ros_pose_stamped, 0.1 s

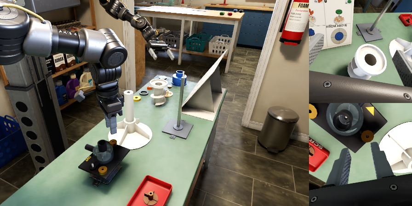R 432 -343 921, 0 0 -100, -62 78 0, 33. L 550 246 985, 53 -74 -41, -76 -63 17, 110. Base. Camera 649 -891 1356, -11 86 -51, 99 14 2
right_pose: {position: {x: 0.4320, y: -0.3431, z: 0.9207}, orientation: {x: 0.330, y: -0.944, z: 0.000, w: 0.001}}
right_gripper: {position: 0.0330}
left_pose: {position: {x: 0.5496, y: 0.2464, z: 0.9851}, orientation: {x: 0.779, y: -0.315, z: 0.456, w: 0.292}}
left_gripper: {position: 0.1100}
base: {forward: 0.0000, left: 0.0000, turn_left: 0.000}

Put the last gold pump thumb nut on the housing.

right_pose: {position: {x: 0.4321, y: -0.3615, z: 0.9406}, orientation: {x: 0.407, y: -0.913, z: 0.000, w: 0.001}}
right_gripper: {position: 0.0360}
left_pose: {position: {x: 0.5495, y: 0.2463, z: 0.9848}, orientation: {x: 0.779, y: -0.315, z: 0.456, w: 0.292}}
base: {forward: 0.0001, left: 0.0000, turn_left: 0.000}
